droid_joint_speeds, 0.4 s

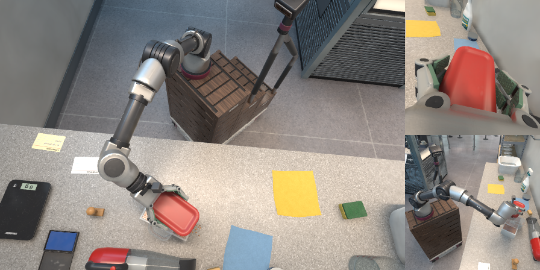R joints -27 51 56 -121 -70 -98, 853 492 216, -22 80 -56, 97 26 0, 97. Camera 855 558 971, -31 -26 -92, -75 65 7

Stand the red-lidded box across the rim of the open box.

[0.06, 0.30, -0.46, -0.05, -0.26, 0.01, 0.16]
